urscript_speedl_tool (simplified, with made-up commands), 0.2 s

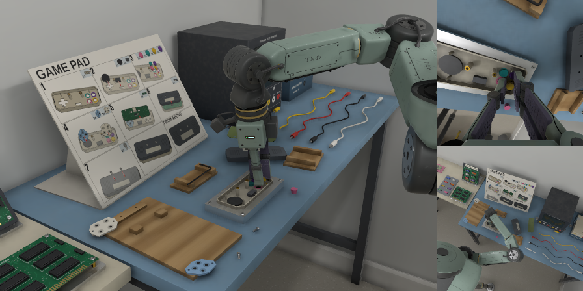R 88 452 863, 15 98 15, 21 -18 96, 13. Base. Camera 487, 0 41 91, 100 0 0

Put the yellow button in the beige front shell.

speedl(in_tool([0.000, 0.000, 0.000, 0.00, 0.00, 0.00]), a=5)
rq_move(205)
set_base([0.000, 0.000, 0.00])
